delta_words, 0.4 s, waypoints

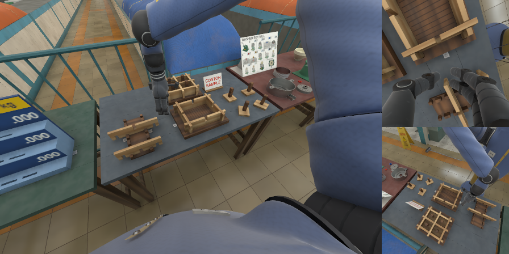R -137 460 508, 1 100 0, -3 0 -100, 21, tips 0 -23 177, 15 21 178, -15 21 178. Base. Camera 597, 0 77 64, 100 0 0

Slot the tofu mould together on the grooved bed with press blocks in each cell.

R left 137 down 16 near 39 ccw 26 tipleft 1 close 1t500500500i500499500m500500500 B500500500
